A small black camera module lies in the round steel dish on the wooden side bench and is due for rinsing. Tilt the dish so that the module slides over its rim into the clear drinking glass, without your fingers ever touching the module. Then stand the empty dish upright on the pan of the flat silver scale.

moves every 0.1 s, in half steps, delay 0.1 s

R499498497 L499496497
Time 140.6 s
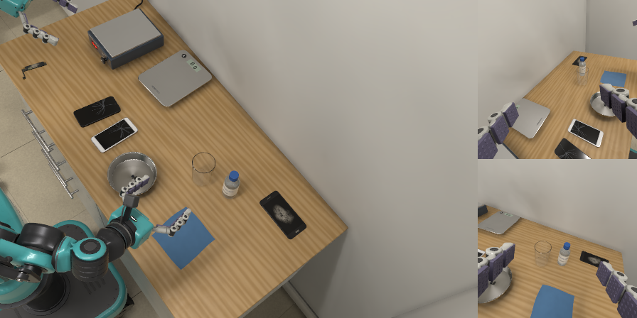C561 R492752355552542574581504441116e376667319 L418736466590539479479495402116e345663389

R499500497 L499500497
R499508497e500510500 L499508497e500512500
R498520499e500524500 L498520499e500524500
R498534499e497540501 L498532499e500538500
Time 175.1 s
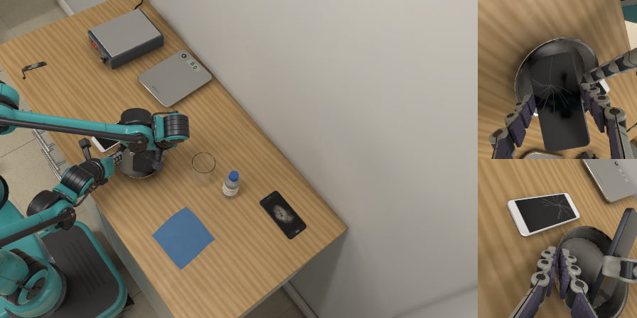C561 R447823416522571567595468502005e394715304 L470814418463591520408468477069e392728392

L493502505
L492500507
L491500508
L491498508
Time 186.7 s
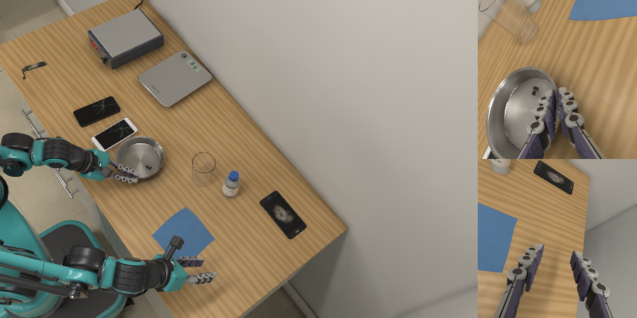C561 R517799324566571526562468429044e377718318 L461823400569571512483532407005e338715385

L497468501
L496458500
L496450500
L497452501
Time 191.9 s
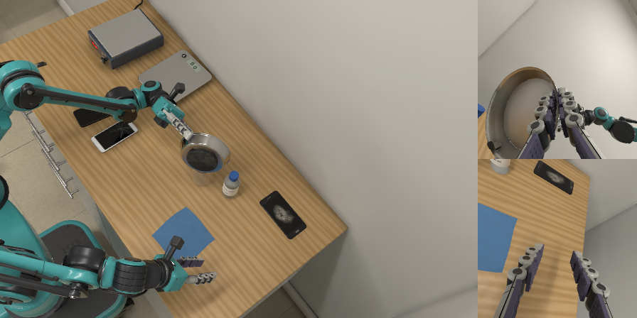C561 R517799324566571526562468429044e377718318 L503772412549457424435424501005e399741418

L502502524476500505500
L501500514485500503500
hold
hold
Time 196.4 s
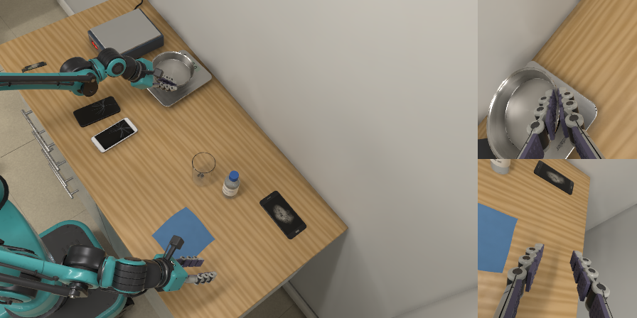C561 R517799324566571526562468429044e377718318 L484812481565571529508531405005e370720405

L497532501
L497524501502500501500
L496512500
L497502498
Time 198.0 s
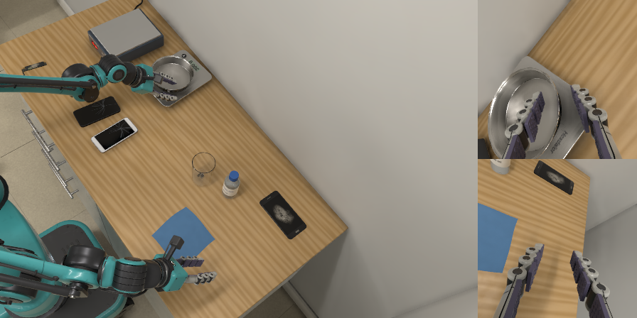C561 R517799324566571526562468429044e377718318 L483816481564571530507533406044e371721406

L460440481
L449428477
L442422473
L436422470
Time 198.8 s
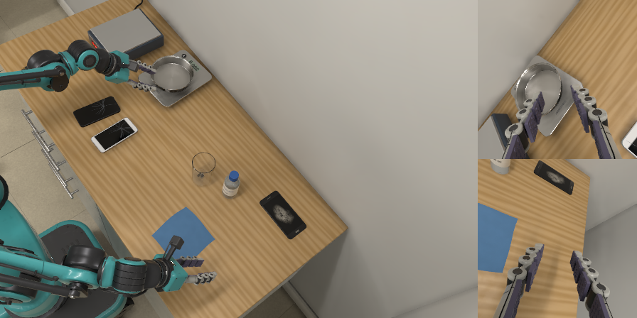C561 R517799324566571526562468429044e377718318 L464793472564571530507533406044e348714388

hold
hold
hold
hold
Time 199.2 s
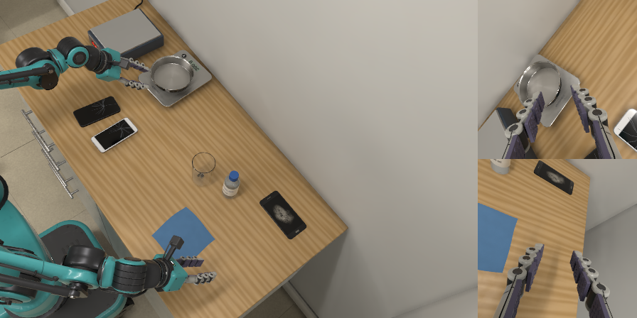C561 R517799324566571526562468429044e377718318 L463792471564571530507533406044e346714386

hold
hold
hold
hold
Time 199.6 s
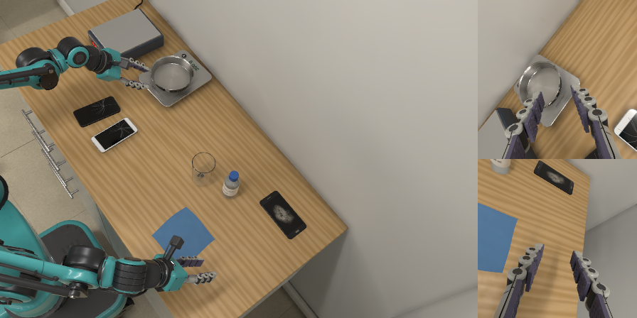C561 R517799324566571526562468429044e377718318 L463792471564571530507533406044e346714386

hold
hold
hold
hold
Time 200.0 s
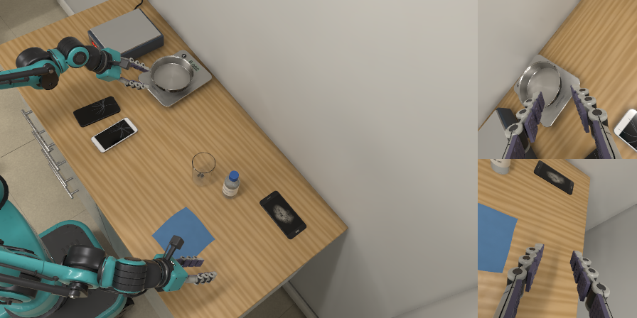C561 R517799324566571526562468429044e377718318 L463792471564571530507533406044e346714386

done
